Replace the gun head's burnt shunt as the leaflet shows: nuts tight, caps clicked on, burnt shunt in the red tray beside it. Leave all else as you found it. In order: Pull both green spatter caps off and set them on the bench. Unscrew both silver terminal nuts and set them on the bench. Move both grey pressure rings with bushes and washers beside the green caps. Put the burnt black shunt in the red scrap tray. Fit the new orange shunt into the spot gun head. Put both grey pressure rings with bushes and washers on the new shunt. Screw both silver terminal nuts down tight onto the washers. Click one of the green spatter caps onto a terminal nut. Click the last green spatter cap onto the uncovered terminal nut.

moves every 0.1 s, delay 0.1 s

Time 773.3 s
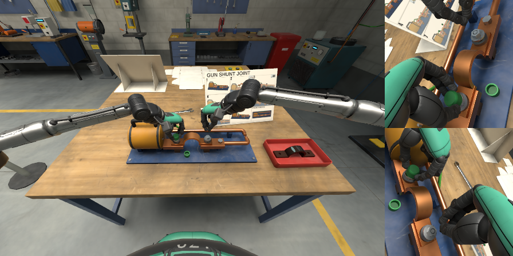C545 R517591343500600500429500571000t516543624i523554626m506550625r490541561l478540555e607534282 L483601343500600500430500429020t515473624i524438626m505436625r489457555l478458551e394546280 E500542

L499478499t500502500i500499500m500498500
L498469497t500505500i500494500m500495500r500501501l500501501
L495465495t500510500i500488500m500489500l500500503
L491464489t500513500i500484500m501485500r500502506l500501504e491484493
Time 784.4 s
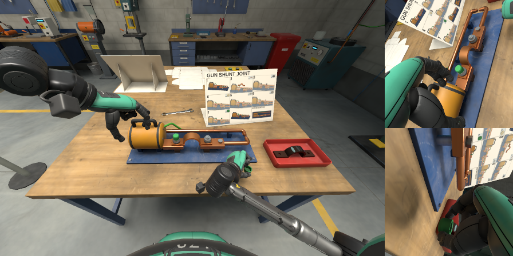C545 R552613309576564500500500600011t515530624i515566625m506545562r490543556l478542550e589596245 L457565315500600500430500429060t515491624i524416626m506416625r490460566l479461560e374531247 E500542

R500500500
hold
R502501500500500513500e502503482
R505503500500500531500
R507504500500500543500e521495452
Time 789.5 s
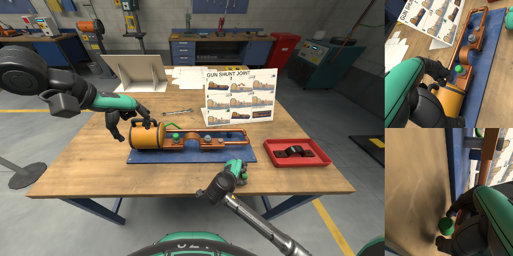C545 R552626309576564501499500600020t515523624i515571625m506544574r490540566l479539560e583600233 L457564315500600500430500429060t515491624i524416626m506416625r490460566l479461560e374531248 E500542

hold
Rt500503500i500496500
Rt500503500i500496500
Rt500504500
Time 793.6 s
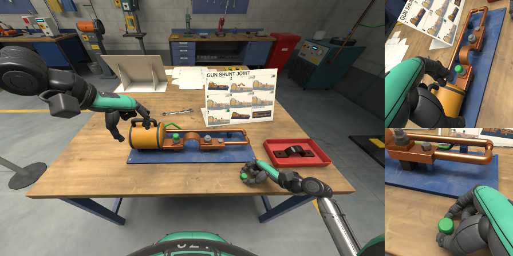C545 R554627309439579500500500600014t516527624i515566625m507545563r490543556l478542551e581595201 L457564315500600500430500429060t515491624i524416626m506416625r490460566l479461560e374531248 E500542

R500500500t500497500i500503500
R499492500t499491500i499511500m500499504r500499504l501498502
R499483500500500498500t499490500i499513500m500498507l500499503
R497478500500499487500t499494500i499508500m500499508r500498507l501498505e505499503
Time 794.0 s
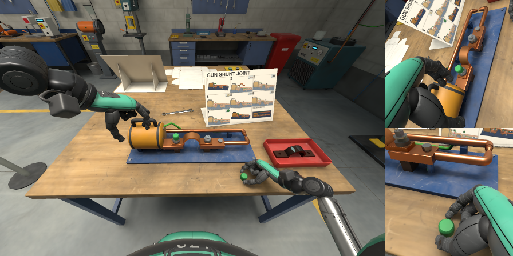C545 R554625309439579500500500600022t516521624i515572625m507544565r490542558l479541552e581595201 L457564315500600500430500429060t515491624i524416626m506416625r490460566l479461560e374531247 E500542

R495479499500499474500t500499500i500501500m500500506l500499504e508500508
R493481500500499465500t500501500m499500505r500501503e511501515
R493484501500500462500r500500502l500500502
R495487505500500467500m500500502r500500502
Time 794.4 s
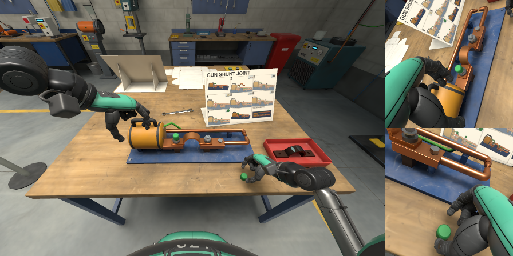C545 R553618309471596499499500600027t515518624i515576625m506543573r490541564l478540557e584595204 L457564315500600500430500429060t515491624i524416626m506416625r490460566l479461560e374532248 E500542

R497491508501500476500l500500502
R499495507500500487500r500499501
R499498503500500495500r500499501
R500500500
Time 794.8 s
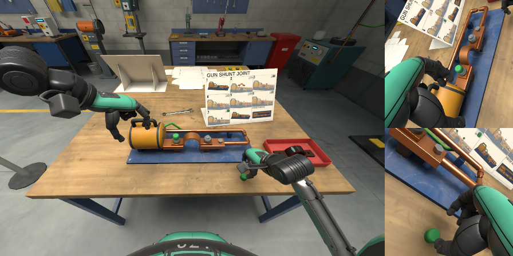C545 R553615311500600500500500600027t515518624i515576625m506543574r490540566l478540559e587597214 L457565315500600500430500429060t515491624i524416626m506416625r490460566l479461560e374531247 E500542

Rl501499501
hold
R500500499500495500500t500502500i500498500
R500501499500487500500t500507499i501493499m500500498r500500498l500500499
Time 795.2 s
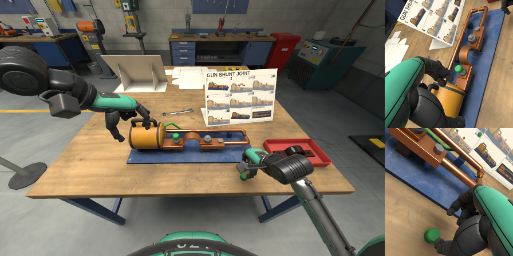C545 R553615311500600500499500600027t515518624i515576625m506543574r490540566l479539560e587597215 L457564315500600500430500429060t515491624i524416626m506416625r490460566l479461560e374531248 E500542

R501501498500476500500t500502500i500498500m499500500r500501500l500501500
R501501497500467501500t500506499i500495499m500500499r500500499l500500499
R501502496500462501500t500498500i500502500m500500501r500500501l500500501
R501503497500460501500e531480511
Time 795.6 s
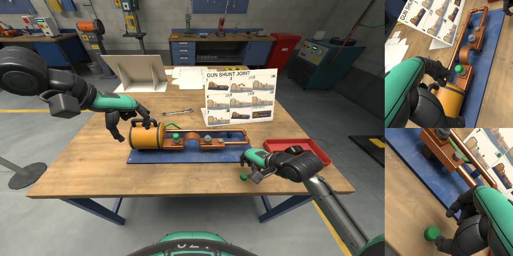C545 R553615310500600500464500593019t515523624i515571625m506543573r490540565l479539559e595592215 L457564315500600500430500429060t515491624i524416626m506416625r490460566l479461560e374531247 E500542

R501505498500466501500i500503501
R501509498500478501500
R501510498500489500500
hold
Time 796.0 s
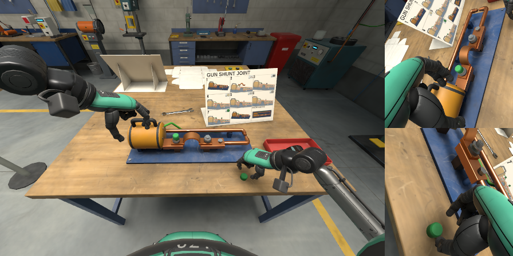C545 R554618309500600500430500572024t515520624i515574626m506543574r490540566l479539560e605586218 L457564315500600500430500429060t515491624i524416626m506416625r490460566l479461560e374531247 E500542

hold
R500500500
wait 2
Rt500496501i500504501m500500504
Rt500488502i501513502m499505523
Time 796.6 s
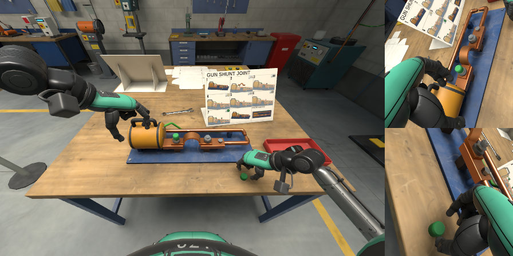C545 R554619309500600500429500570024t515520624i515574626m506543574r490540566l479539560e605585218 L457564315500600500430500429060t515491624i524416626m506416625r490460566l479461560e374531247 E500542

Rt500477501i503523500m498528544
Rt500474498i506522498m499552544
Ri506518497m501551526
Rt500489498i505510498m502532507
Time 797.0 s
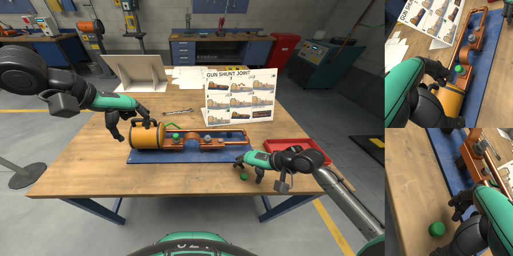C545 R554619309500600500429500570079t515495625i520599626m504580623r490540566l479539560e605585218 L457564315500600500430500429060t515491624i524416626m506416625r490460566l479461560e374531247 E500542

Ri503504499m501516500
Rm501509500
hold
Rm500502500
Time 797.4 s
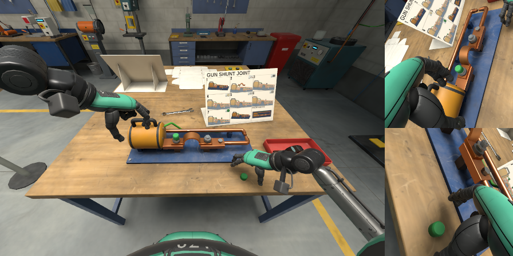C545 R554619309500600500429500570096t515488623i524605624m506605626r490540566l479539560e605585218 L457564315500600500430500429060t515491624i524416626m506416625r490460566l479461560e374531247 E500542

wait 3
Rt500508501i500493501m500496499
R500501500t500514501i500488501m500491499
R500507500t500515501i500486501m500489500
R500513500499500501500t500513500i500488500m500487500
R500513500t500513500i500489500m500487500
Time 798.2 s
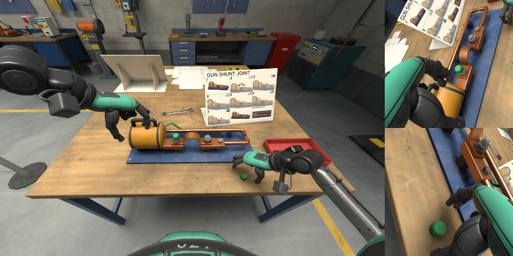C545 R554621309500600500429500570076t515503624i524592626m506596625r490540566l479539560e605585218 L457564315500600500430500429060t515491624i524416626m506416625r490460566l479461560e374531247 E500542

R500509500t500514500i500489500m500488500
R500506499t500507500i500489500m500488500
R500505499t500504500i500495500m500488500
R500504500t500502500i500495500m500495500
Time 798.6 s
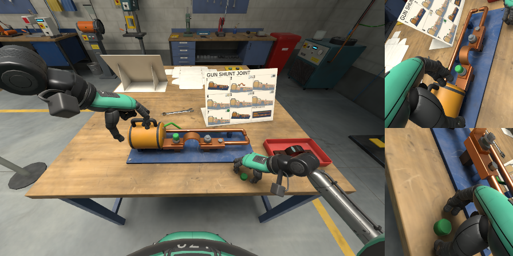C545 R554625309499600499429500570048t515516624i524578626m506580625r490540566l479539560e604586217 L457564315500600500430500429060t515491624i524416626m506416625r490460566l479461560e374531247 E500542

R500503500t500503500i500497500m500496500
Rt500503500
Rt500506499i500496499m500496499r500500499l500500499
R500500500t500501500i500499500m500499500r499500500
hold
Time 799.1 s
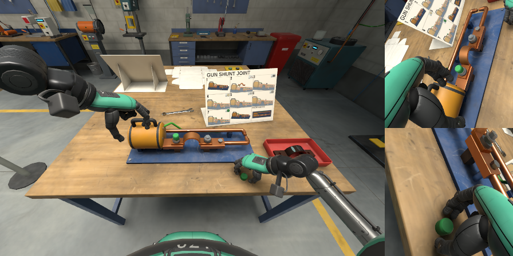C545 R554626309499600499429500570037t515521624i524573625m506573625r490540566l478539560e604586217 L457564315500600500430500429060t515491624i524416626m506416625r490460566l479461560e374531247 E500542

hold
Rt500504500i500495500m500496500l501500500
Rr501500500
Rt500505500i500494500m500495500
Rt500504500i500494500m500496500
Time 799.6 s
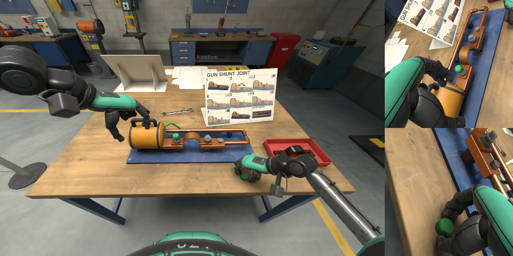C545 R554626309499600499429500570031t515523624i524569626m506570625r490540566l479539559e604586217 L457564315500600500430500429060t515491624i524416626m506416625r490460566l479461560e374531247 E500542

Rt500504500i500494500m500496500
Rt500504500i500494500m500496500
Rt500501500i500499500m500496500
Rt500499500m500496500
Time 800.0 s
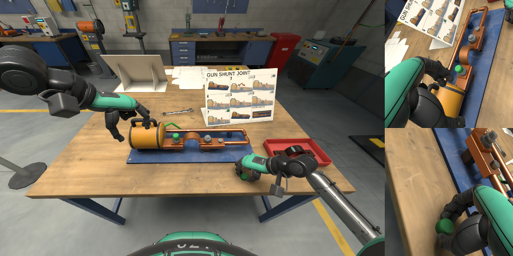C545 R554626309499600499429500570023t515526625i524563626m506565625r491540566l479539559e604586217 L457564315500600500430500429060t515491624i524416626m506416625r490460566l479461560e374531247 E500542

Rm500495500
Rt500506499i500496499m500499500
Rt501518495i499491497m500495497r500501498l500500498
Rt502524493i498488496m500493496r500500497
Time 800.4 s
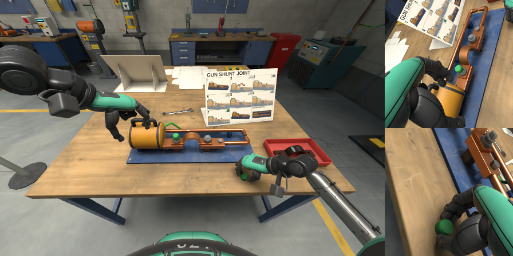C545 R554626309499600499429500570022t515526625i524563626m506562626r491540566l479539559e604586217 L457564315500600500430500429060t515491624i524416626m506416625r490460566l479461560e374531247 E500542

R499494501m500491496l501500497
R498483501r499500497
R493473507r499500497l501501498
R484467515r500500497l500500498
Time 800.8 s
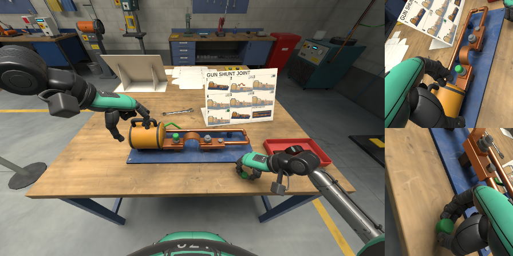C545 R553622309500600499429500570019t515528624i524562625m506563625r490540562l479539556e604586218 L457564315500600500430500429060t515491624i524416626m506416625r490460566l479461560e374531247 E500542

R476464523e493509543
R471464527r500501497l500500498e488510550
R469464529e484508553
R469465529
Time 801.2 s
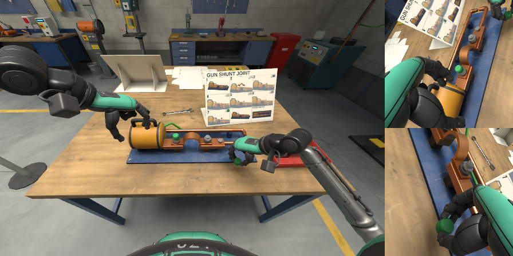C545 R543608318500600499429500570019t515528624i524562625m506563625r490541559l479540554e602589233 L457564315500600500430500429060t515491624i524416626m506416625r490460566l479461560e374531247 E500542

R468467530r500501498l500501498
R466471531
R464477532
R463483533t503520494r499501499l500501499
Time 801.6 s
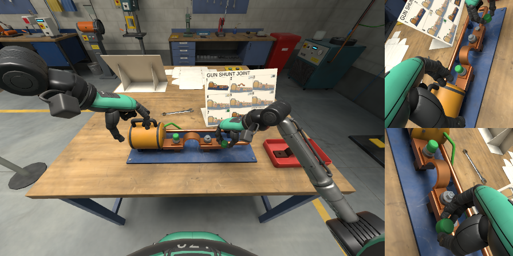C545 R530595331500600499429501570019t515528624i524562625m506563625r490542557l478541552e594589255 L457564315500600500430500429060t515491624i524416626m506416625r490460566l479461560e374531248 E500542

R467489530t503523492i498487496m500489495
R474492524t504526491i498486495m499488495r500501499
R484496515t504529489i497484494m499487494
R493498507
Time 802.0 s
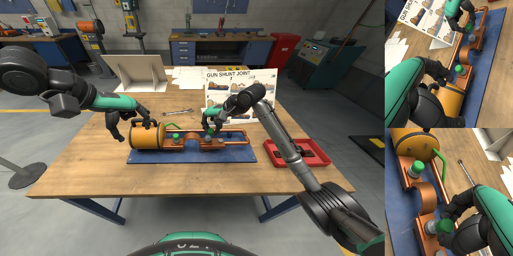C545 R518591342500600499429501570018t515529624i524562625m506562625r490542556l478541551e583586270 L457564315500600500430500429060t515491624i524416626m506416625r490460566l479461560e374531247 E500542

Rt503521493i498488496m500490496
Rt503519494i498489496m500491496
hold
R500501500
